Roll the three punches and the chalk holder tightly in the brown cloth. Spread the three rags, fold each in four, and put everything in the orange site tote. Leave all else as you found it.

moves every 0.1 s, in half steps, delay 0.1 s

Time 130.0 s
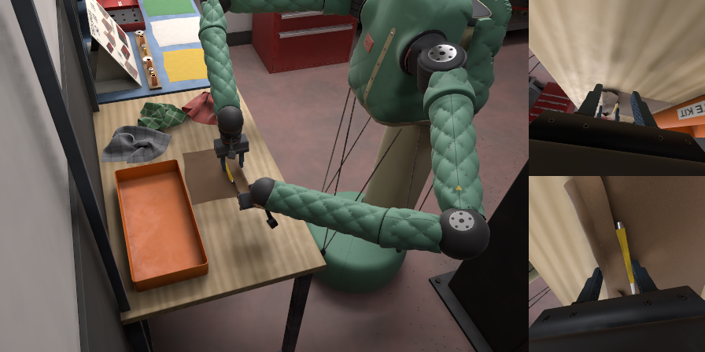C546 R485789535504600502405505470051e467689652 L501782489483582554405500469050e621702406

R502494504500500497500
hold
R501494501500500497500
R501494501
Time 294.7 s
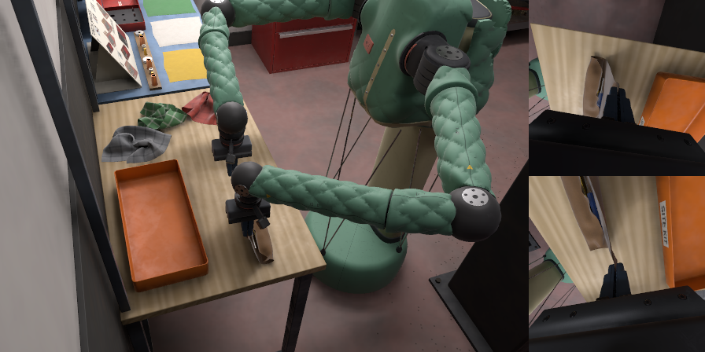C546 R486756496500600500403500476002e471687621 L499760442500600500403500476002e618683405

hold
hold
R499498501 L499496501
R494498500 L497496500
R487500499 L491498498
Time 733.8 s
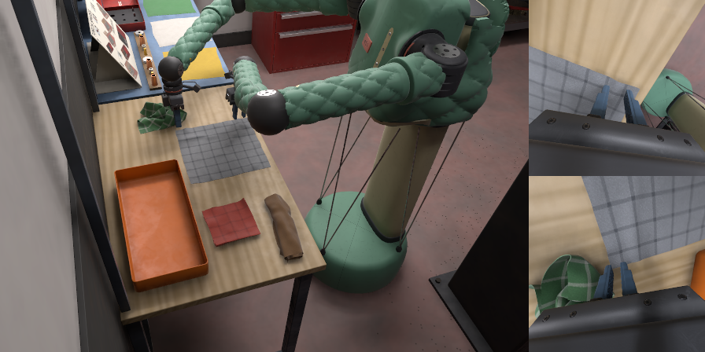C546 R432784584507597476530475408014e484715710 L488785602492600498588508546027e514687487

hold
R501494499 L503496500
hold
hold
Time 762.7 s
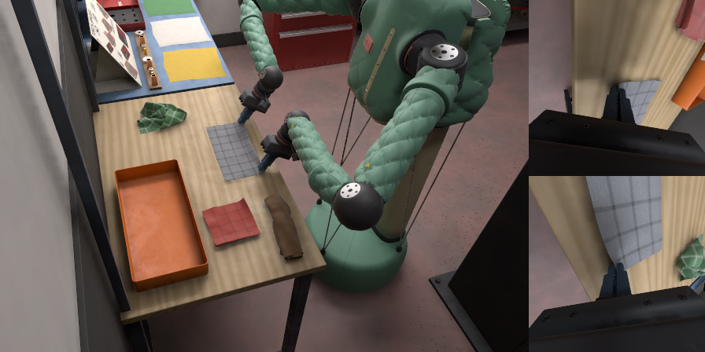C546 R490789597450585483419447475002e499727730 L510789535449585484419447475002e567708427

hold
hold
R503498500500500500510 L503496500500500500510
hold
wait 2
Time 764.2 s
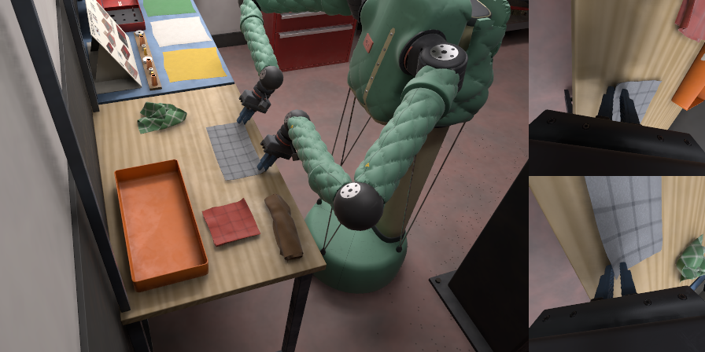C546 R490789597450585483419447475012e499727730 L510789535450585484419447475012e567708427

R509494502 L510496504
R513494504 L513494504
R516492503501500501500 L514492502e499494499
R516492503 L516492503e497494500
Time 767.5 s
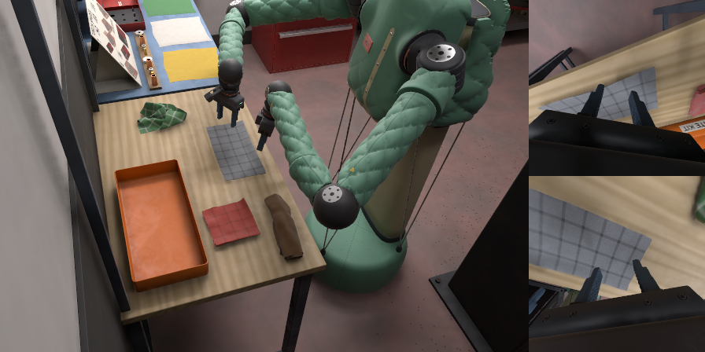C546 R477776580494600500424495564055e488731707 L509778554480598491479487403044e557721438

R493506451504534490500 L484506526510468492500
R492506452504534490500 L484504526510468492500
R493506451504534490500 L482504526508468494500
R492506449504534490500 L480504528508468494500
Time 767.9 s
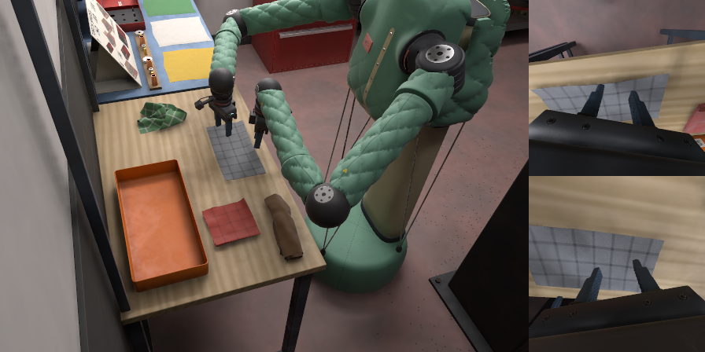C546 R475778570503600504442499581055e485736694 L505780559487599493501494400044e553727443

R492506449504532490500 L482504526508468494500
R492506452502532491500e490512445 L483504525508470494500
R494504459502528491500e486494455 L486504522508474494500e490518520
R497500470503520494500e484482467 L491502516504480496500
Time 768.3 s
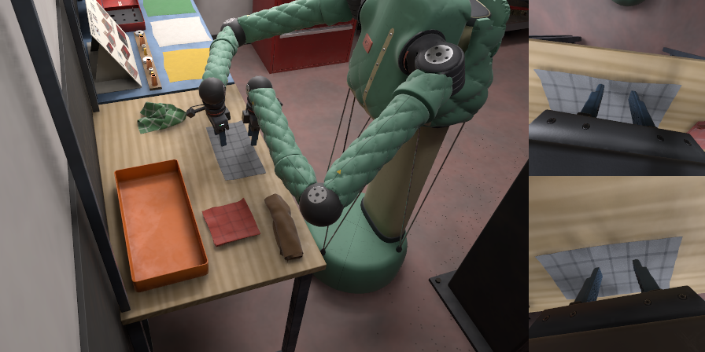C546 R473780560511599505463500593055e483739683 L501781564493600497523499403044e550732449

R499498483500512497500e488480481 L496500510503488497500
R501500493e494490489
R501498499500502500500 L501496501
R503498500
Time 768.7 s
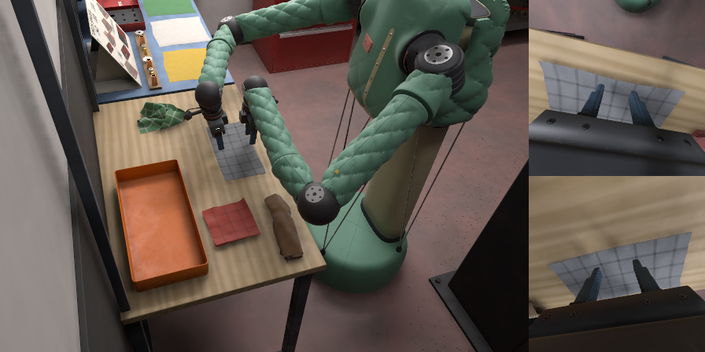C546 R472780557514599504470500595055e480736679 L500782566495600498531500405044e549734451

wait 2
L503500500
L503504500
L501512501
L501520501
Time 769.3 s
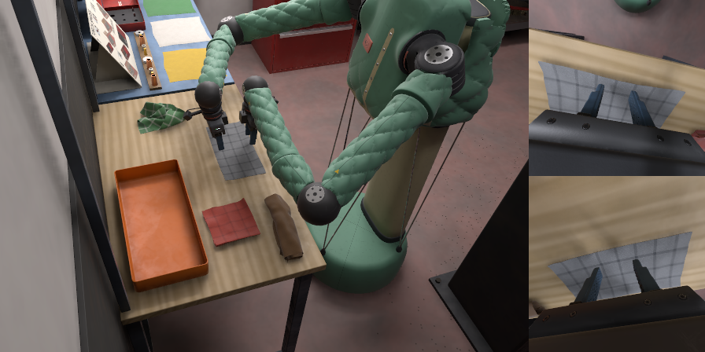C546 R472780557514599504470500595055e480736679 L500782566495600498530500405044e549734451

L503524500
L503524500
L501516501
L501508501
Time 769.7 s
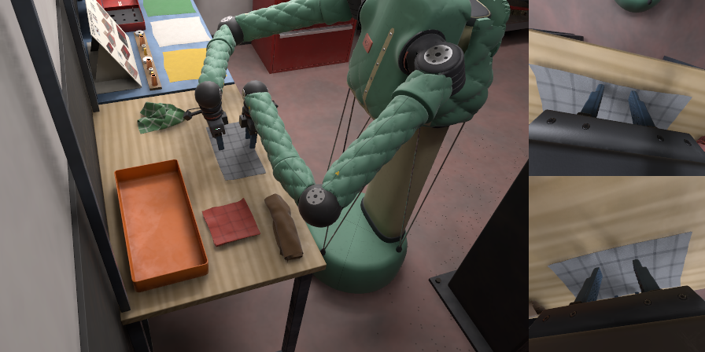C546 R472780557514599504470500595055e480736679 L500787566495600498530500405044e551737451

hold
hold
hold
L501504499
L501512499
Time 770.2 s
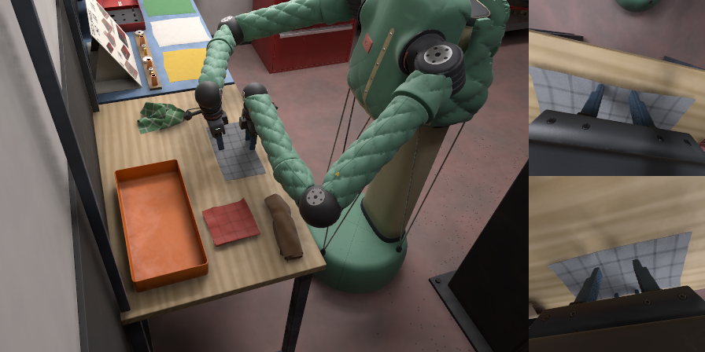C546 R472780557514599504470500595055e480736679 L500789566495600498530500405044e551737451

L503516500
L501510501
L501504501
hold
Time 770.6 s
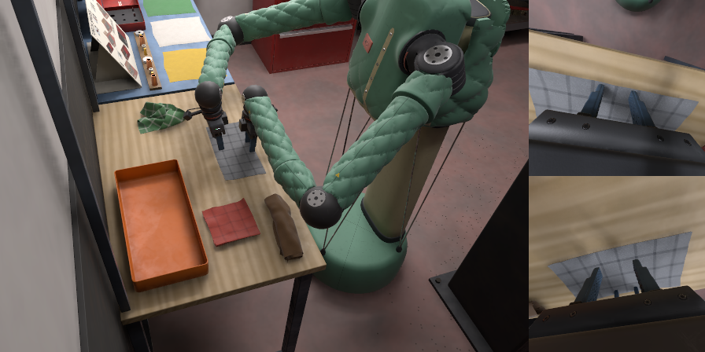C546 R472780557514599504470500595055e480736679 L500791566495600498530500405044e551739452

hold
hold
L503502500501500501490
L503502500501500501490
L501502501499500501490
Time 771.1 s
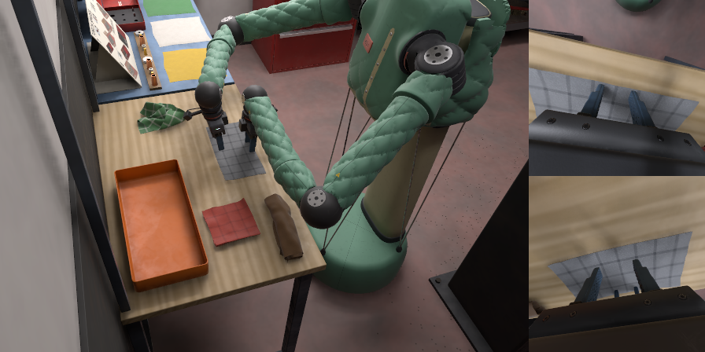C546 R472780557514599504470500595055e480736679 L500791566495600499530500405039e552739451

hold
L503502503500500500500
hold
L503500500
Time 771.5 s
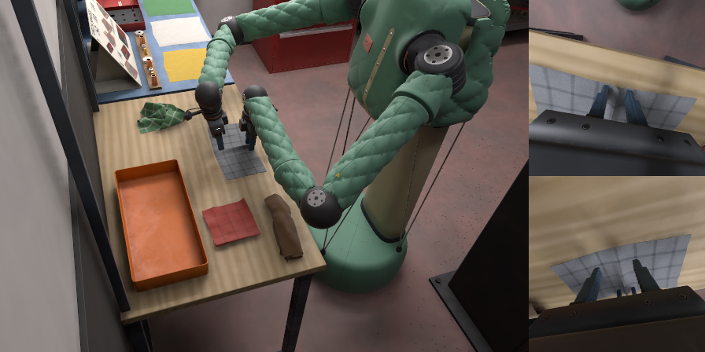C546 R472780557514599504470500595055e480736679 L500791566495600498530500405029e552739452

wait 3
L503502500500500500490
L503502500500500500490
L504502501500500500490
L503502503500500500493
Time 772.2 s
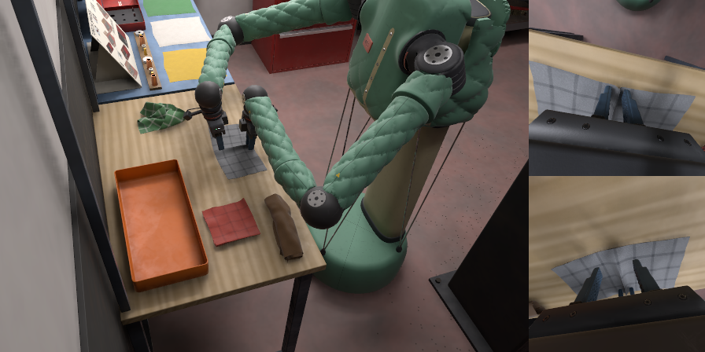C546 R472780557514599504470500595055e480736679 L500791566495600498530500405020e552739451

hold
hold
L503500500
hold
L503502500
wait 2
L503502500500500500493
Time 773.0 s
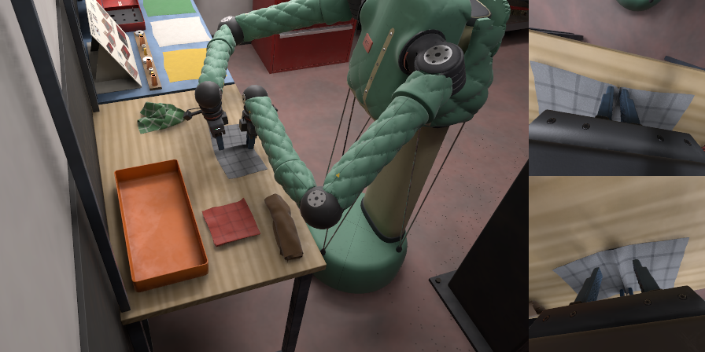C546 R472780557514599504470500595055e480736679 L500791566495600498530500405013e552739451

L503502500500500500493
L503502500500500500493
hold
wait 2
L501500501500500500490
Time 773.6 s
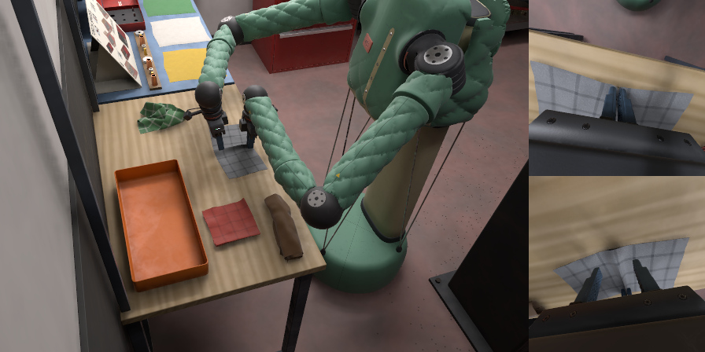C546 R472780557514599504470500595055e480736679 L500791566495600499530500405005e552739451

hold
L503502500
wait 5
L503498500
L503496500499500501500
L503490500497500506500
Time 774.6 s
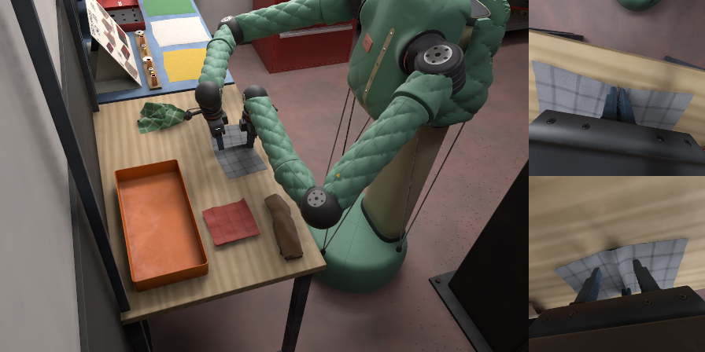C546 R472780557514599504470500595055e480736679 L500791566495600499530500405004e552739451

L501482501498500509500
L501478501498500511500
L503476500496500510500
L501476499496500510500
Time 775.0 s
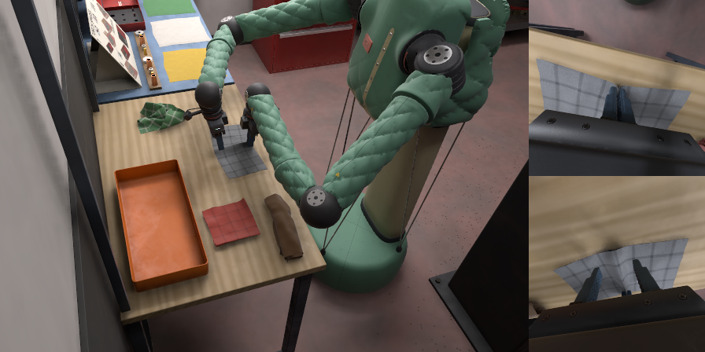C546 R472780557514599504470500595055e480736679 L500788566489599497531500405004e551738451

L500476500496500510500
L500476500496500510500
L501476501496500510500
L500476500496500510500
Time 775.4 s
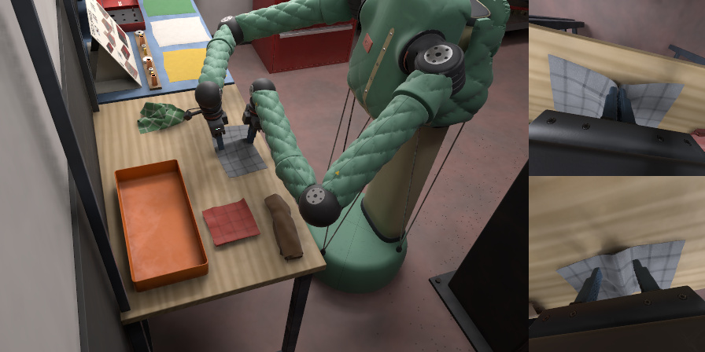C546 R472780557514599504470500595055e480736679 L500784566482598494531500405004e550736451

L500476500498500509500
L500476500499500507500
L500478500499500507500
L501476499496500507500
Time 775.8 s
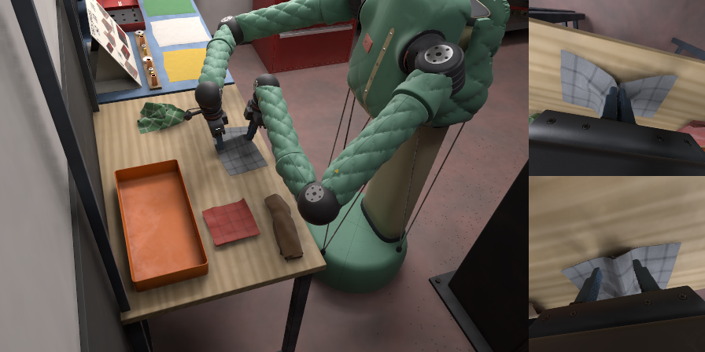C546 R472780557514599504470500595055e480736679 L499779566476597493531500405004e549734451

L500476500496500507500e491482498
L500476500499500507500
L500476500499500507500
L500478500497500506500
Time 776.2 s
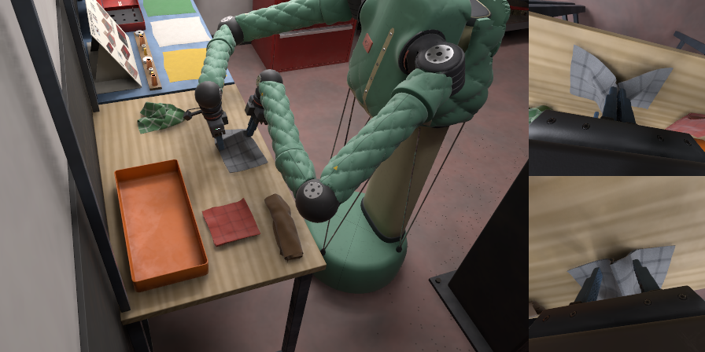C546 R472780557514599504470500595055e480736679 L499775566471595491531500405004e548730451

L500478500497500506500
L500484500
L501490499
hold
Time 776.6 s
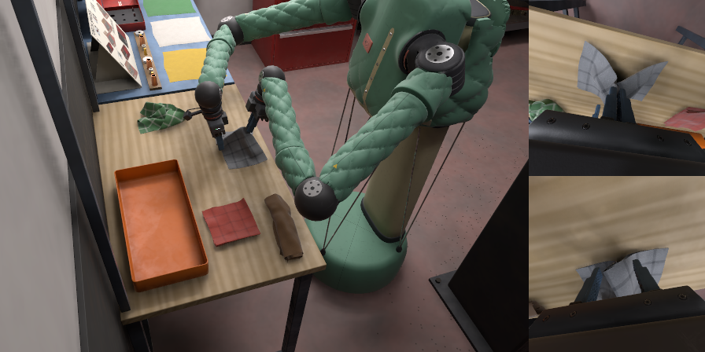C546 R472780557514599504470500595055e480736679 L498771566468594490531500405004e547729451

L503496500
hold
hold
hold
R503498500503498500487
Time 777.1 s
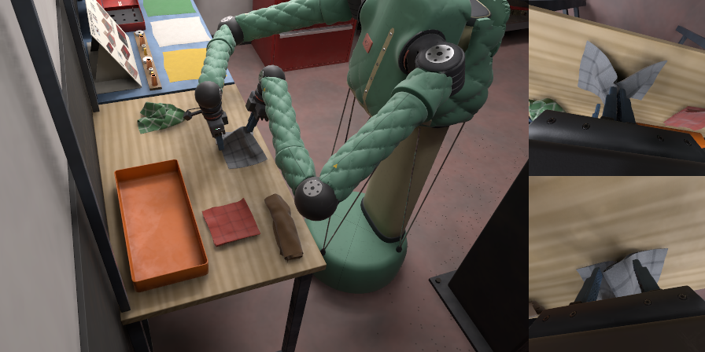C546 R472780557514599504470500595055e480736679 L498771566468594490531500405004e547729451

hold
R506498500508496500500
R508500500515492498500e484474467
R511500499518490498500e475454459
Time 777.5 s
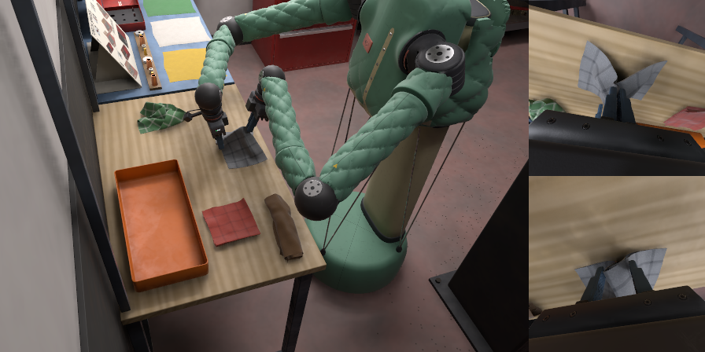C546 R473781557514599509468496595042e480735678 L498771566468594490531500405004e547729451

R508498500521490497500e472442459
R510500501521490497500e473442455
R508498500521490497500e475438450
R510500501521490497500e479444449
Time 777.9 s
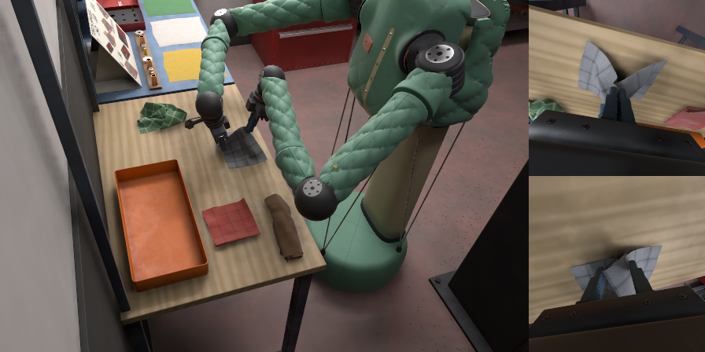C546 R475781557515596525460483590042e475724670 L498771565468594490531500405004e547729451

R508498500520490496500e482444446
R508498500518490498500e483442447
R507498501517492499500e487450448
R507498501513494498500e492464458
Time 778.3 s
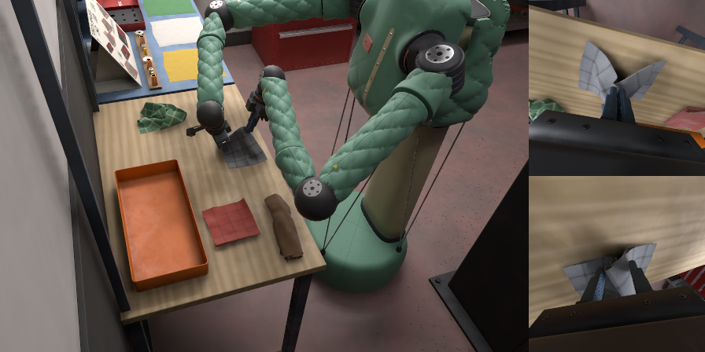C546 R476782557515591539454471584042e470711661 L498771565468594490531500405004e547729451

R506496500507496498500e494470471
hold
hold
hold
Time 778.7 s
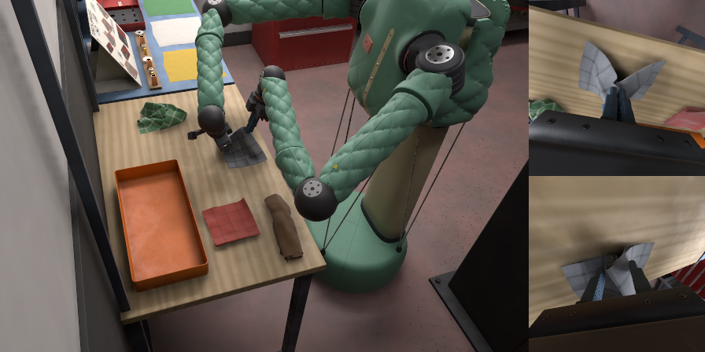C546 R476782557514589544452468581042e469703656 L498771565468594490531500405004e547729451

hold
R501498501500500500460
R501498501500500500460
R501498501500500500460
R501498501500500500463
hold
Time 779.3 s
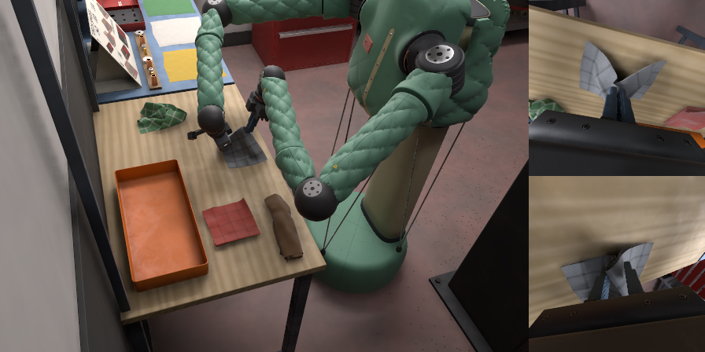C546 R476782557514589544451468581015e469704656 L498771565468594490531500405004e547729451

hold
hold
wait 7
R500492503499502501500e499490499 L501494501
R499486504495504503500e497480503 L502490504501500499500
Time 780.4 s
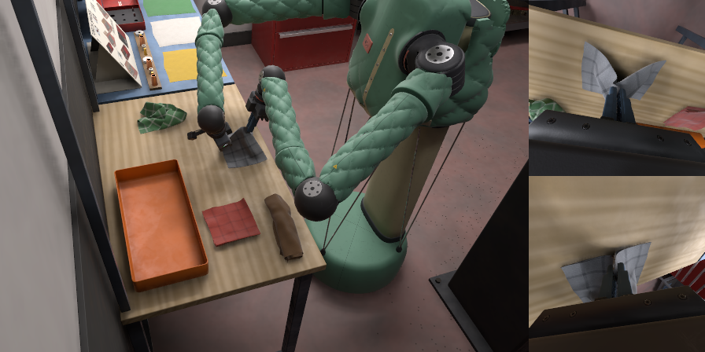C546 R476782557515589544452468581005e469704656 L498771565468594490531500405004e547729451

R497476506489504503500e496466510 L502482504503500494500
R498472509486506504500e497468524 L502478507502500491500
R495466509483508504500 L500474508502500491500
R493466510483510504500 L501474511502500491500
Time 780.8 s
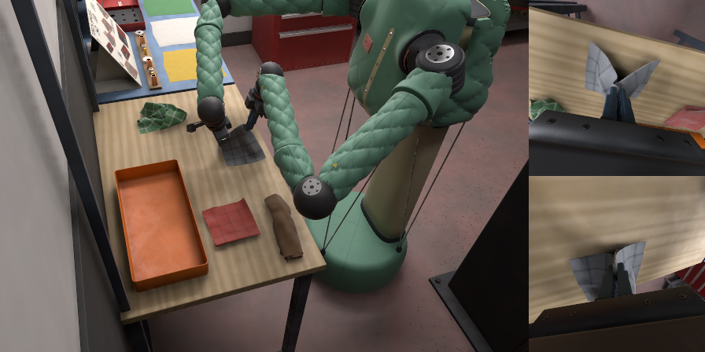C546 R475778558513592536456473585005e468696660 L498768566472596491531500405004e546727451

R494464513482510505500 L499474513504500490500
R495466512482510505500 L501476514504500490500
R495466514483508504500 L501476514504500490500
R494468516485508502500 L499476516502500491500
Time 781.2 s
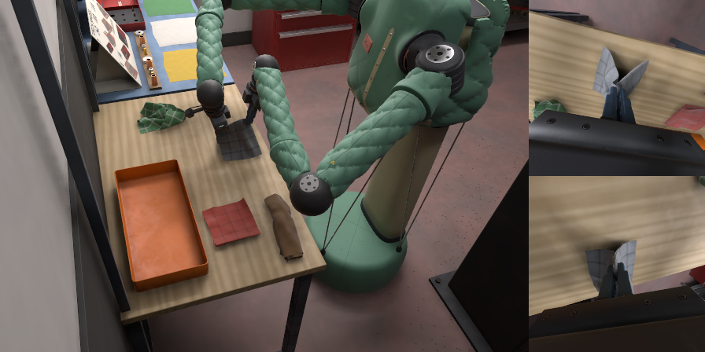C546 R474771560512597523462483591005e469694670 L498763569479598493530500405004e544726453

R495468517487506502500 L498476517501500493500e481480512
R495466520490504502500 L497476519501500496500e478464510
R496466523492504503500 L498476520501500496500e475454510
R496468523492504500500 L498476523503500494500e478468513
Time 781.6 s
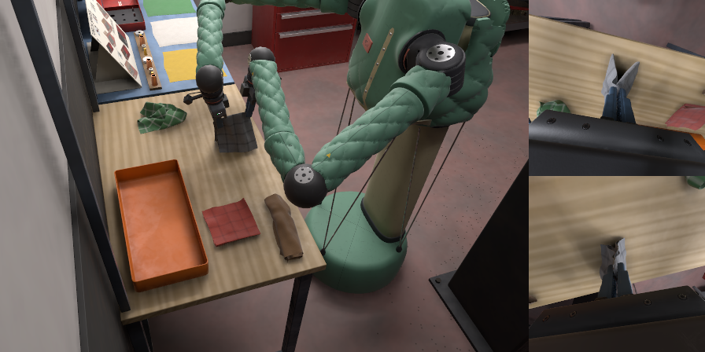C546 R472764564511598514466490594005e470692680 L497758572483598494531500405004e540722456

R494468524492504500500 L497476524503500494500e480484519
R494470524492502500500 L496478526503500494500
R494476524493502502500e510518536 L496482526
R493480526493504502500 L496486529501500496500
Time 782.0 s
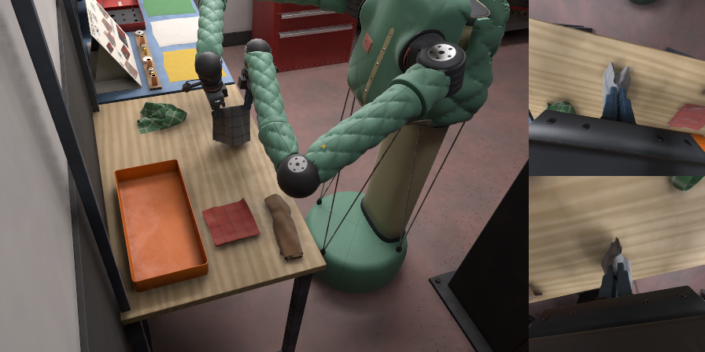C546 R471759570511599508468496595005e472690689 L496754578488599496531500405004e535717459

R494486527493504502500 L496490529
R496488529 L496492529501500499500
R495492530497500500500 L494494527
R493494529 L495494530
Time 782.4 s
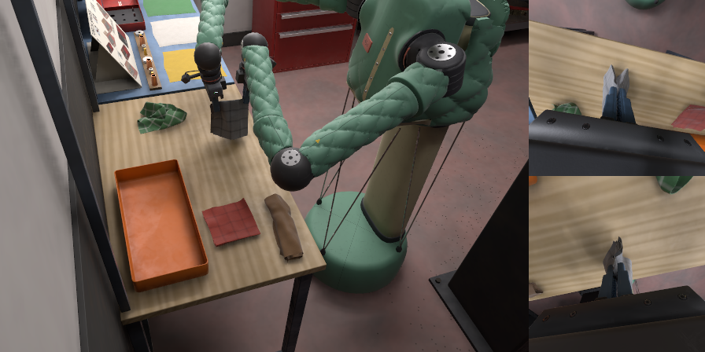C546 R469756576510599504470499595005e475691698 L494753584489599496531500405004e531716465

R493496532 L493496532e482498526
R495496533 L495496533e477476525
R492496536 L493496534e476460521
R493494534 L492494536e476466527
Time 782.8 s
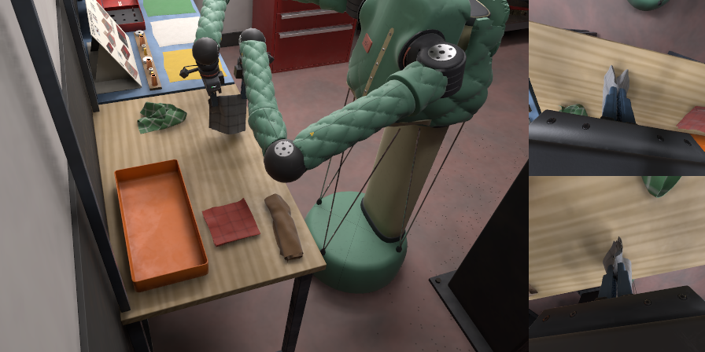C546 R467756583510599503470500595005e477691705 L492752591489599496531500405004e526714471

R494496537 L491494537
R492496536 L494496537
R492496536 L494496537
R495496530 L493498532
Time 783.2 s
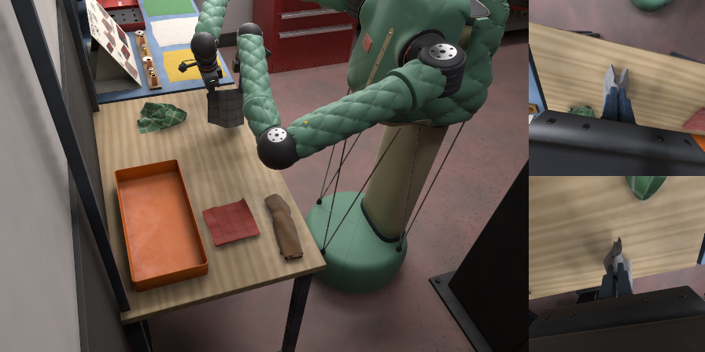C546 R464756591510599503470500595005e480691712 L490752599489599496531500405004e521710478

R497496524 L497498524
R498496514 L498496514
R500496506 L502496507
hold
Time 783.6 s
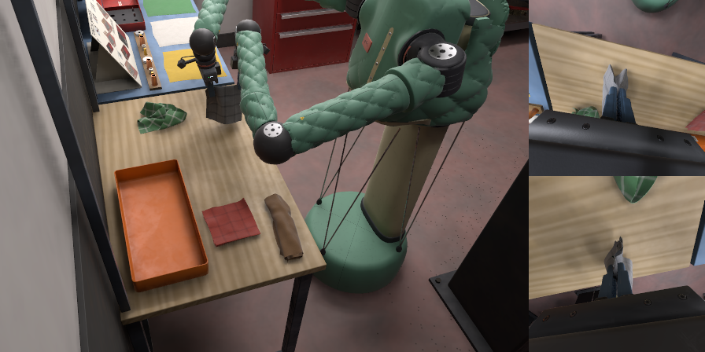C546 R463756595510599503470500595005e483691716 L489752603489599496531500405004e519710483

L503498500
hold
hold
hold
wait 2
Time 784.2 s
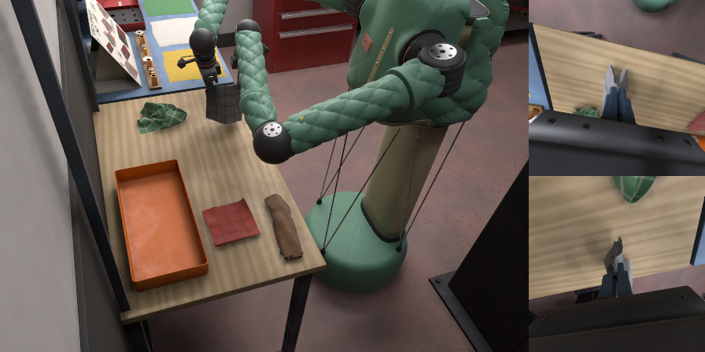C546 R463756595510599503470500595005e483691717 L489752604489599496531500405004e519710483

hold
hold
hold
R504496496
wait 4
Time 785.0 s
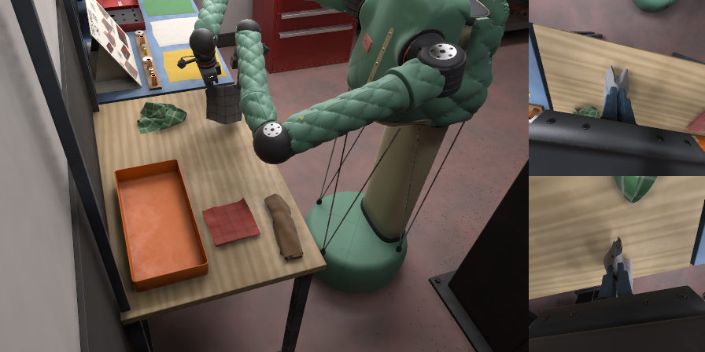C546 R463756595510599503470500595005e483691716 L489752604489599496531500405004e519710483

hold
hold
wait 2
R501502501499500501500 L501500501
R500506506 L502506504
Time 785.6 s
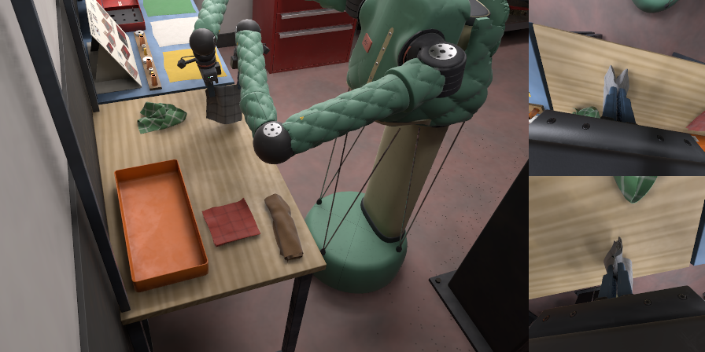C546 R463756595510599503470500595005e483691716 L489752604489599496531500405004e519710483

R499512510497500500500 L501512511499500499500
R498516514496500499500 L499516516497500497500
R495518520494502497500 L497518519
R496518523494502497500 L497518521497500500500
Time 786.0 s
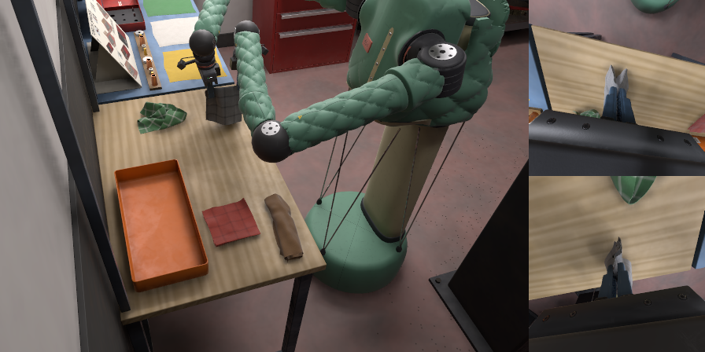C546 R462759598510599501470502595005e484692719 L488755606491599495531498405004e518711486

R496516523494500497500 L496516526496500499500
R494512524494500497500e512506519 L496512526496500499500
R493510526494500497500 L494510527496500499500
R493508526493502499500 L493508529496500502500e487500539
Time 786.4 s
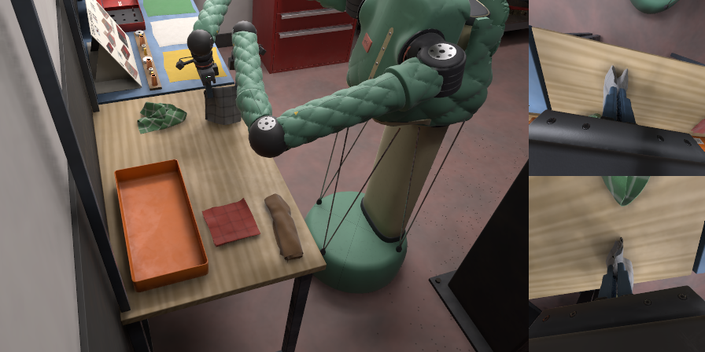C546 R461763603512599497470507595005e488694724 L487759612492599492530495405004e516713492

R493508526493502499500 L492508530494498500500e485498543
R494508524494500497500 L493508529e488502540
R494512524493500496500 L494512527496500499500e489504539
R494512522493502496500 L494514524494500500500
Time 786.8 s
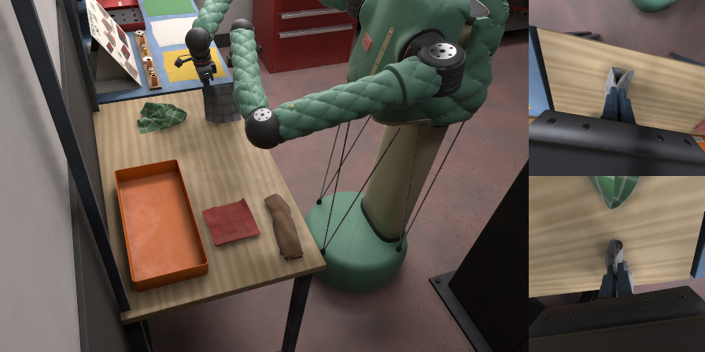C546 R459765609514599492471512595005e492695731 L485762618492599489531492405004e513712500

R496514523493502496500 L494516524494500500500
R497516521493500496500 L494518524494500500500
R497518519491500498500 L496520523496498499500
R495518520493502499500 L496520523494498500500
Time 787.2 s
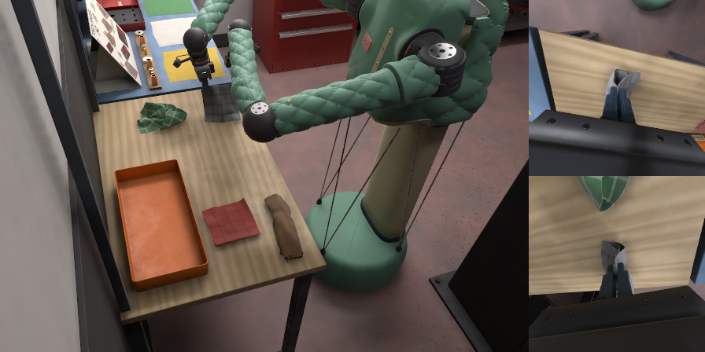C546 R457769613517598487472518594005e495697736 L483766624493598484531487406004e511713507

R495518520493502499500 L494520522493500499500
R495520520493502496500 L496520523493500499500
R495518520493502496500 L496520523494500500500e494506543
R497518519491500498500 L495520520494500500500e489484542
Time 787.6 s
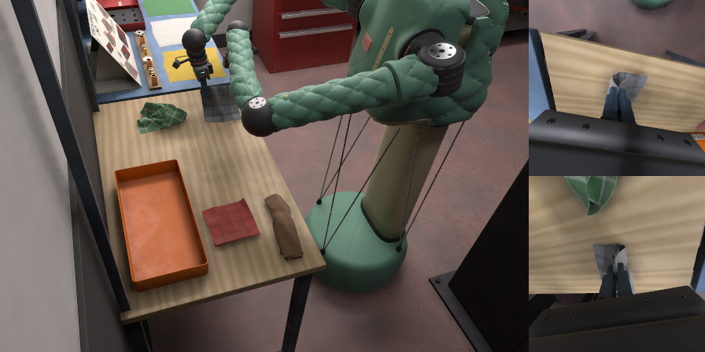C546 R456774618518596481474523594005e499699740 L481771628494598480532482407004e510714515

R497518519491500498500 L495520520494500500500e487466542
R497518519490502496500 L495520520496498499500e488474546
R497518519491502495500 L497522521494498497500e494496546
R497520519493502496500 L495522520493498499500e498512544
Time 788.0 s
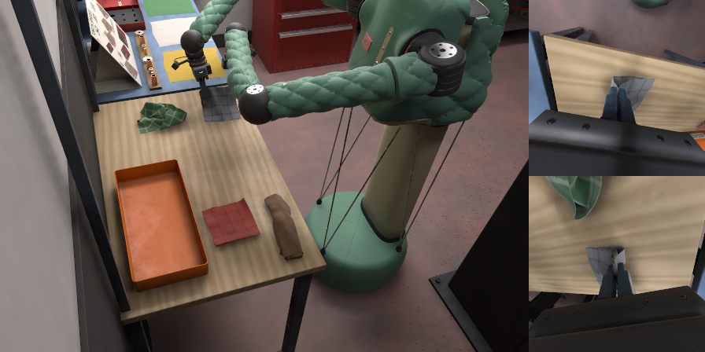C546 R455778622521595475475530592005e503700744 L480776633495597475532478408004e507709523

R495518517491502498500 L495520520494500500500
R497518519491502498500 L495520520494500500500
R495516520491500498500 L496518523493500499500
R495514520491500495500 L496518523493498499500
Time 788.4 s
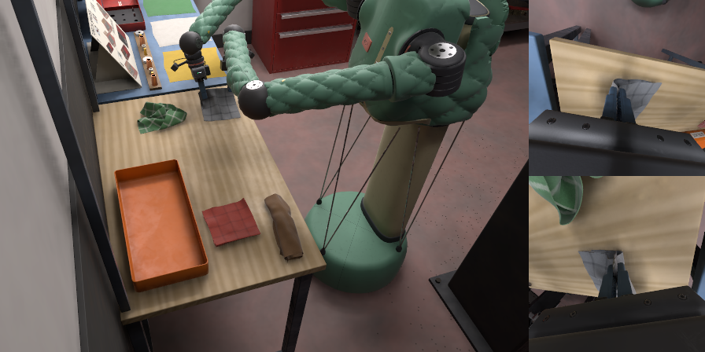C546 R453783626523592469477536590005e506702747 L478781638496595471533474409004e507710530

R495512520491502495500 L496516523493498499500
R496512523490502496500 L494516522493500499500
R494510524491502498500 L496516526493500499500
R494508524490502496500 L494514527494500500500
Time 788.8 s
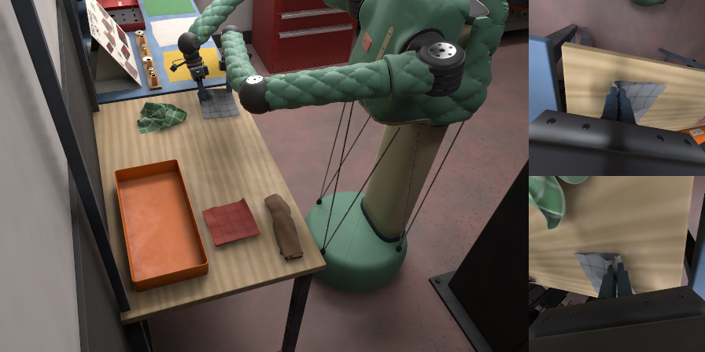C546 R452786631525589463479543588005e509704750 L477785643497594465533468411004e507712539

R496508523493502496500 L496512526494500500500
R494508522493502496500 L495510520494498500500
R497504516494500497500 L497506516494498500500
R499502510496500499500 L498502509
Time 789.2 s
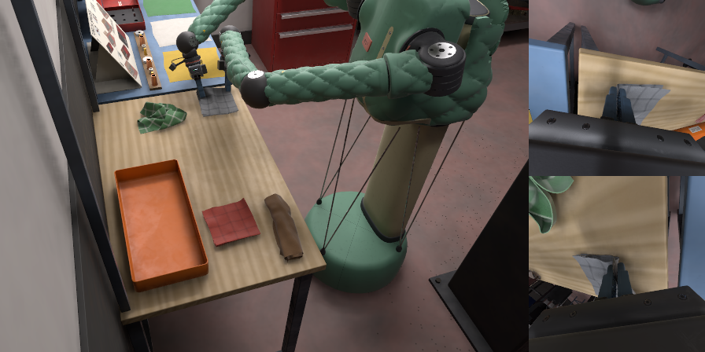C546 R450788636527586457481548585005e512704753 L475788648498592461534464413004e508714548

L500500506
R501500501
hold
hold
hold
